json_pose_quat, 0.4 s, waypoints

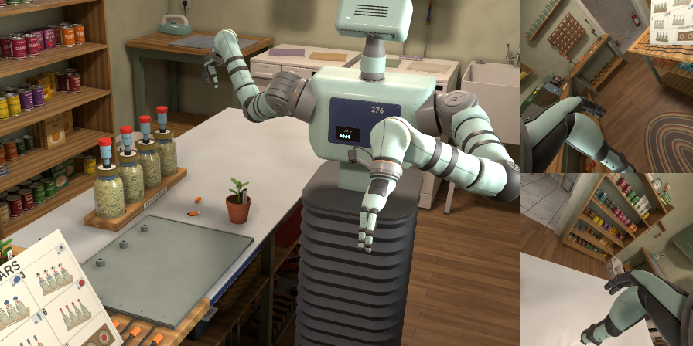R -389 -659 322, 0 0 -100, -62 -78 0, 70, tips 12 -2 105, 18 80 105, 4 80 105. L 554 109 322, 0 0 -100, -100 0 0, 81, tips 13 10 103, 18 -89 104, 3 -90 105. Base. Camera 1640 263 901, -87 -31 -39, -34 94 2
{"right": {"position": [-0.389, -0.659, 0.322], "rotation": [0.000, -0.944, 0.331, 0.002], "gripper": 0.070, "thumb": [0.012, -0.002, 0.105], "index": [0.018, 0.080, 0.105], "middle": [0.004, 0.080, 0.105]}, "left": {"position": [0.554, 0.109, 0.322], "rotation": [0.001, -0.707, 0.707, 0.001], "gripper": 0.081, "thumb": [0.013, 0.010, 0.103], "index": [0.018, -0.089, 0.104], "middle": [0.003, -0.090, 0.105]}, "base": [0.000, 0.000, 0.000]}

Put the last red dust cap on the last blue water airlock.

{"done": true}
